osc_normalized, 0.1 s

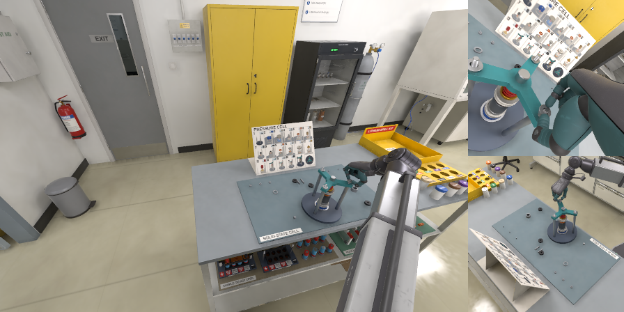R 662 -305 209, 4 1 -100, 96 27 4, 0, tips 18 33 104, 19 62 105, 7 33 75, -8 30 69, -17 31 61. Base. Camera 42 175 757, 82 5 -57, 5 -100 0

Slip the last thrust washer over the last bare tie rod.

[0.000, 0.000, -0.014, 0.000, 0.000, 0.000, 1.00, 0.000, 0.000, 0.000, 0.000, 0.000, 0.000, 0.000, 0.000, 0.000, 0.000, 0.000, 0.000, 0.000, 0.000, 0.000, 0.000, 0.000, 0.000]
